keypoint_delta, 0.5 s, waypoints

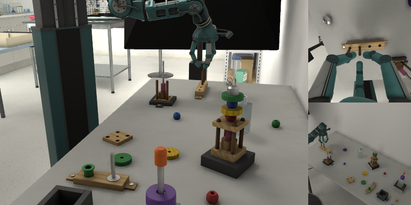R 195 262 1217, -1 100 0, -77 -1 -63, 21, tips 0 -19 152, 16 9 152, -16 10 152. Base. Camera 372, 0 33 94, 100 1 0

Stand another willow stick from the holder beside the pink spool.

R499525498505501504498501498t500500500i500500500m500500500 B500500500
